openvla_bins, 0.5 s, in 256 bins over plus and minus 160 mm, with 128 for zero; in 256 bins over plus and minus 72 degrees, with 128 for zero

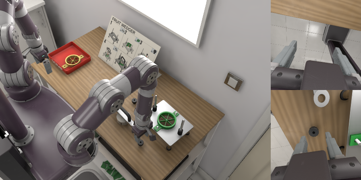R 32 238 1285, -1 62 78, 75 -51 42, 48. L -486 -128 1351, -1 62 78, 70 56 -44, 94. Base. Camera 2129, 0 -63 -78

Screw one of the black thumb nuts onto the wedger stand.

127 133 132 128 122 121 131 128 128 128 128 128 128 255 128 128 128
